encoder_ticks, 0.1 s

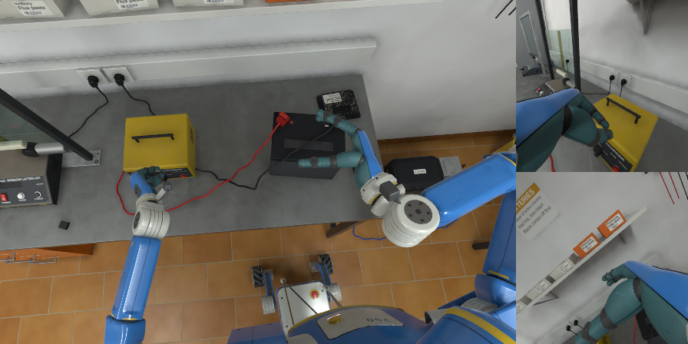R joints 92 54 -54 138 -142 85 -8, 489 50 574, 49 85 -18, 85 -52 -13, 96, tips 15 -12 123, 21 106 124, 4 106 125. L joints 2 68 -4 110 32 -51 105, 603 447 239, 60 -38 -71, -54 -84 -1, 0, tips 15 -37 125, 16 -56 126, 6 -44 74. Torso joints 737. Base. Camera 262 197 1116, 31 -5 -95, -16 -99 0
3090,2665,1432,3616,434,3018,1956,96,15,-12,123,21,106,124,4,106,125,2074,2823,2002,3294,2407,1463,3245,0,15,-37,125,16,-56,126,6,-44,74,737,0,0,2048

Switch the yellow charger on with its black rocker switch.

3090,2665,1432,3615,434,3018,1955,96,15,-12,123,21,106,124,4,106,125,2036,2843,2040,3231,2449,1516,3216,0,15,-37,125,16,-56,126,6,-44,74,737,0,0,2048
